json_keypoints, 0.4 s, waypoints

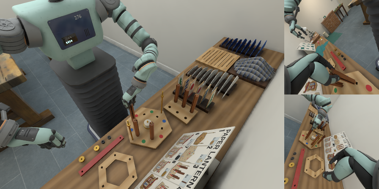R 460 -318 290, 0 0 -100, 64 77 0, 16, tips 13 20 104, 13 60 105, 5 36 62. L 437 -14 176, 0 -1 -100, 3 100 -1, 7, tips 13 -25 105, 13 -51 106, 6 -38 53. Base. Camera 785 -234 689, -51 44 -74, 70 71 -7
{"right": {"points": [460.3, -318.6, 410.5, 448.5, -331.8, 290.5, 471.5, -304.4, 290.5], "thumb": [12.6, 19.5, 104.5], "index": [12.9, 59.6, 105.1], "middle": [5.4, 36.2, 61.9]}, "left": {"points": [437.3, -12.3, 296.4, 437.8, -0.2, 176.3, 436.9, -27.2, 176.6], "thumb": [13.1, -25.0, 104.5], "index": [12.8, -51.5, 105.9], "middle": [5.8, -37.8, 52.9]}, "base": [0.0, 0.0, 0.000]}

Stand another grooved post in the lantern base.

{"right": {"points": [460.3, -318.7, 410.5, 448.6, -331.9, 290.4, 471.6, -304.5, 290.5], "thumb": [12.5, 18.8, 104.5], "index": [12.8, 59.6, 105.5], "middle": [5.4, 36.4, 61.9]}, "left": {"points": [437.8, -10.6, 292.4, 437.8, -2.0, 172.3, 437.3, -22.0, 172.6], "thumb": [13.8, -33.5, 102.5], "index": [13.9, -42.7, 103.5], "middle": [5.7, -37.8, 52.7]}}
